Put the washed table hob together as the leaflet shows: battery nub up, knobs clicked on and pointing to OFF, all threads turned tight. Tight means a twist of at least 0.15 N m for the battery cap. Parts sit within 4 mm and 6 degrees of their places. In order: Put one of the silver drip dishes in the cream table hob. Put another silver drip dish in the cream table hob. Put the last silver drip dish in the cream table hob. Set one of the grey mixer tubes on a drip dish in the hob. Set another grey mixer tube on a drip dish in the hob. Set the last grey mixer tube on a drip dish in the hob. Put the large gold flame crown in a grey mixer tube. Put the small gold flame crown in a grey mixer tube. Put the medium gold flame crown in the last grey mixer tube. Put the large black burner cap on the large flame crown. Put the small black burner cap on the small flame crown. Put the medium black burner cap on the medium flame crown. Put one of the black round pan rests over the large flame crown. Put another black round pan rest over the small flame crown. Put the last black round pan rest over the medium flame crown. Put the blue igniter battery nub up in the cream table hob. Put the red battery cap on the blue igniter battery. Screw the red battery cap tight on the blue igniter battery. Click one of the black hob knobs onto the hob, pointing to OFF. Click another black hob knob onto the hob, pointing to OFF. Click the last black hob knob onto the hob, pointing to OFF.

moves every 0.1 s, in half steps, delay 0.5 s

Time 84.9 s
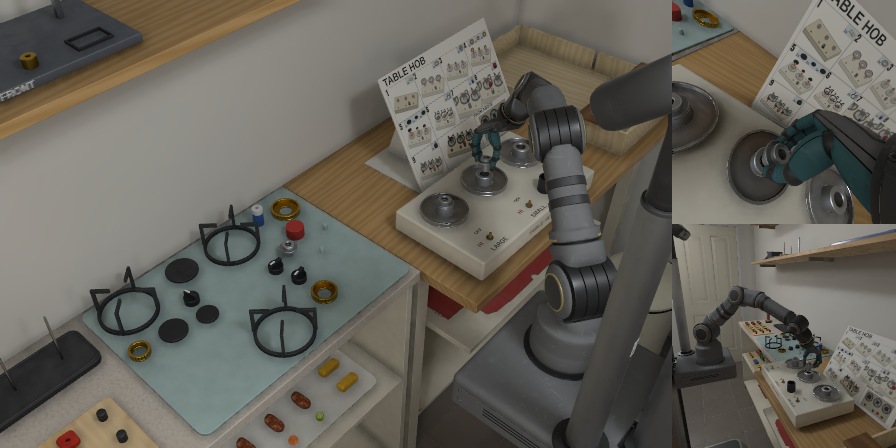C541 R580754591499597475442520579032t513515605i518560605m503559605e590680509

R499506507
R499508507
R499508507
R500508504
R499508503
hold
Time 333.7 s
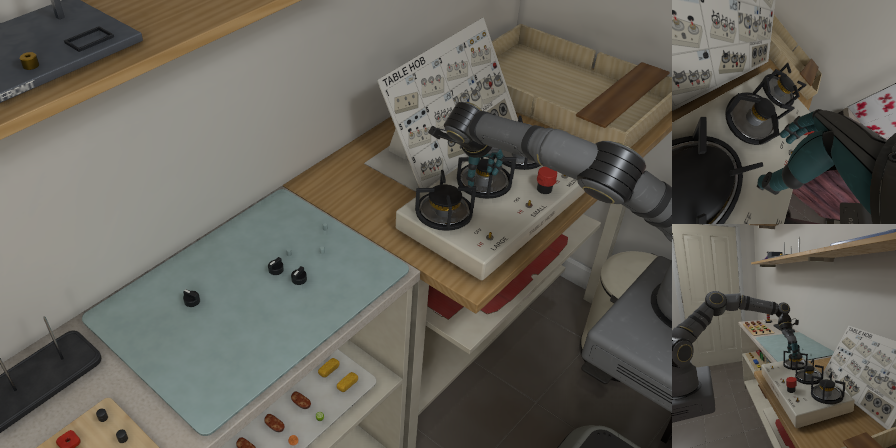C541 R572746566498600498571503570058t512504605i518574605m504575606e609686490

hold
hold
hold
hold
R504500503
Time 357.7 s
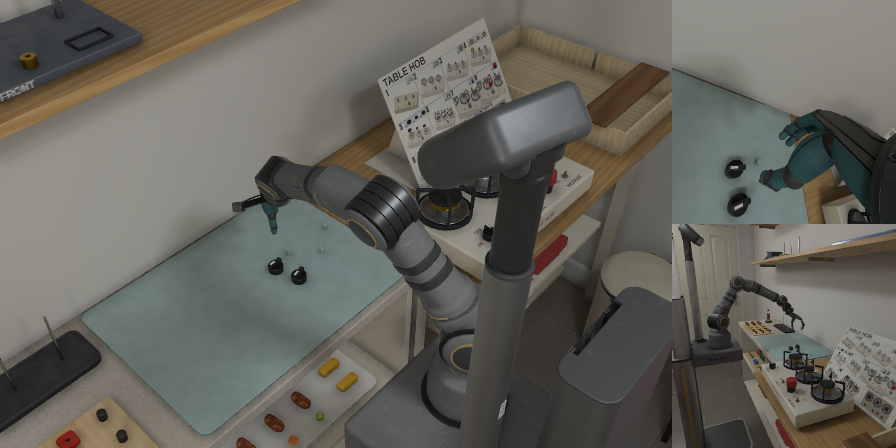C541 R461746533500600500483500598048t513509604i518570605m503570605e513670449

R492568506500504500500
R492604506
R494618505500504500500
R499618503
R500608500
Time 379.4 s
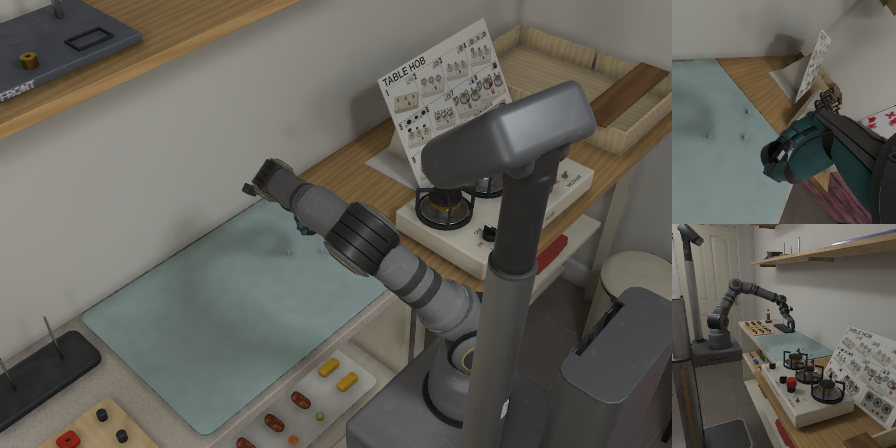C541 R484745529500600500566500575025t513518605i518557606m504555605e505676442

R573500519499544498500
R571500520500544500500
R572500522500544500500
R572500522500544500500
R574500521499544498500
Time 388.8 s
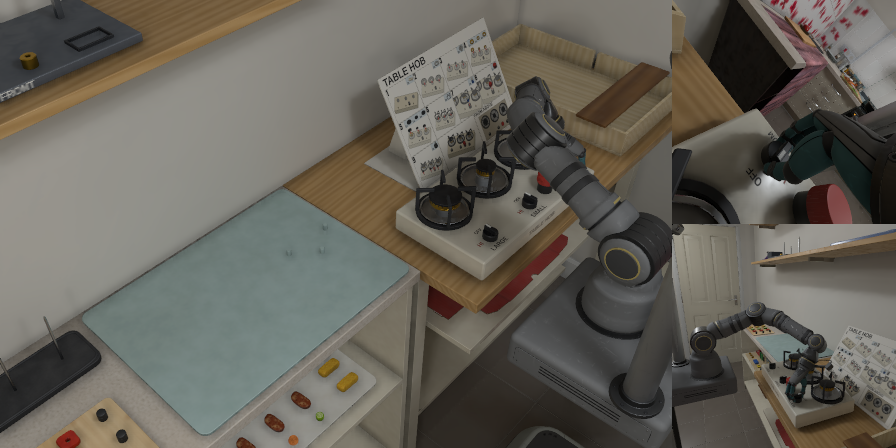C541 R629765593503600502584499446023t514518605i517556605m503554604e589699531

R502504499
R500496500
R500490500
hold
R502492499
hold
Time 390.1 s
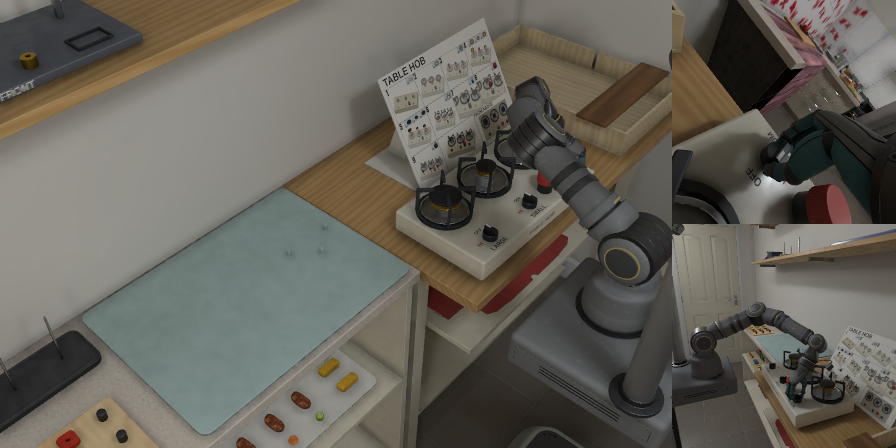C541 R629765593503600501584498445024t513517605i518555605m503553605e589698531

R500422500t500496499i500508500m500509500
R502402499t500491500i500513500m500515501
R509394491t500493500m500513501
R521394480t500497500
R538408465
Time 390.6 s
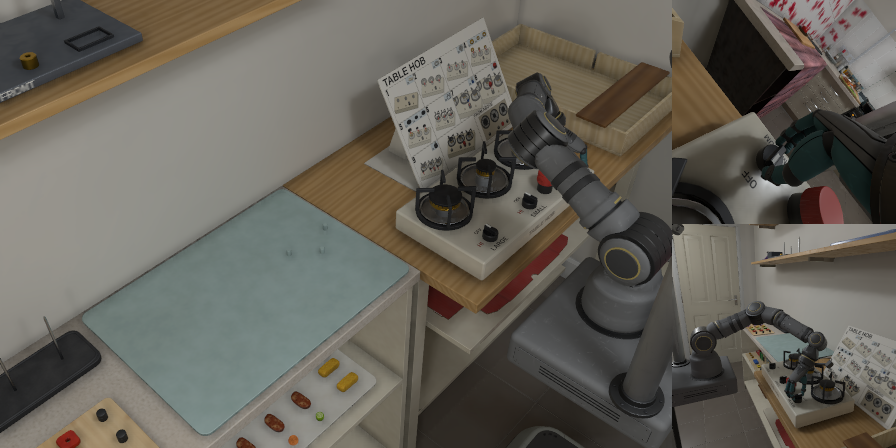C541 R629762593503600501584498445031t513513605i518558605m503556604e589697530

R549422455i500501500
R549442455
R539458462
R524476477
hold
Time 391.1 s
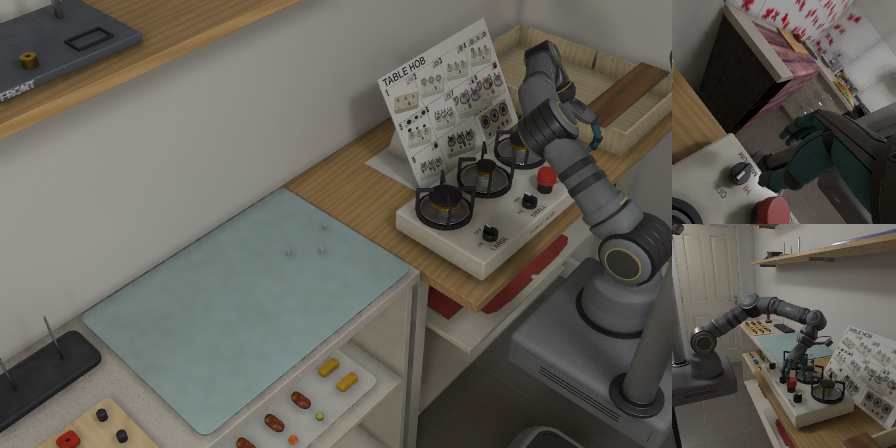C541 R633738590502600501584499445051t513506604i518571605m503571605e592686525

hold
hold
hold
hold
hold
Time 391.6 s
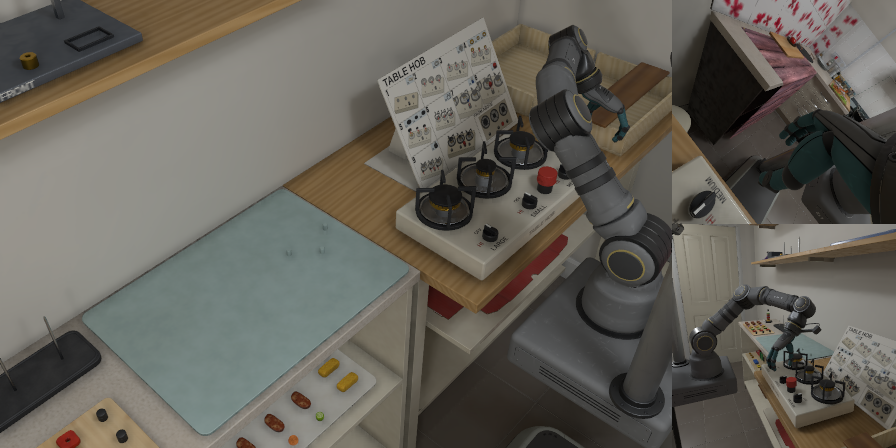C541 R640729582502600501584499445052t513507604i518571605m503571605e594679519

hold
hold
hold
hold
hold
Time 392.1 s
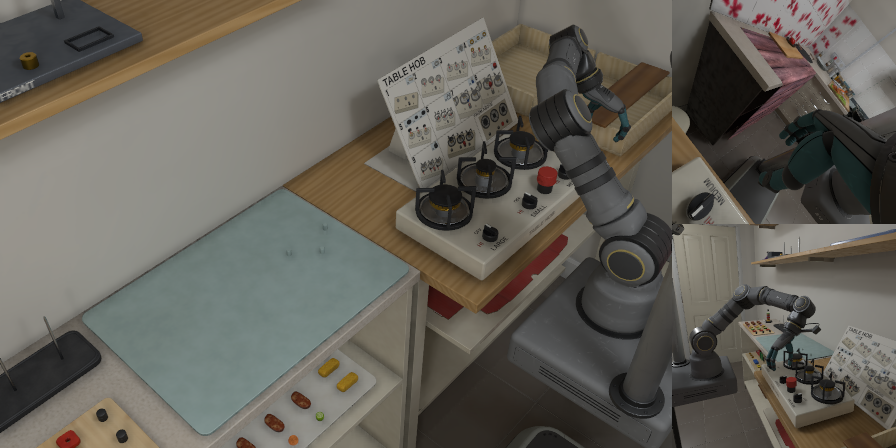C541 R640730582502600501584499445052t513507604i518571605m503571605e594679519

hold
hold
hold
hold
hold
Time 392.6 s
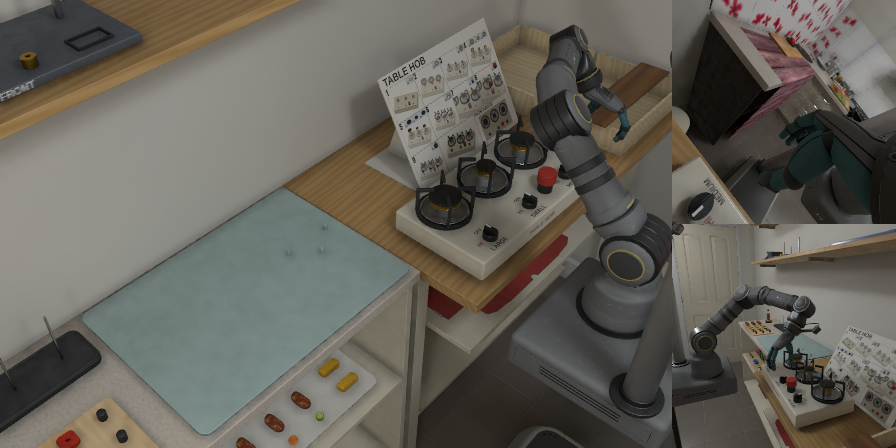C541 R640730582502600501584499445052t513507604i518571605m503571605e594679519

done
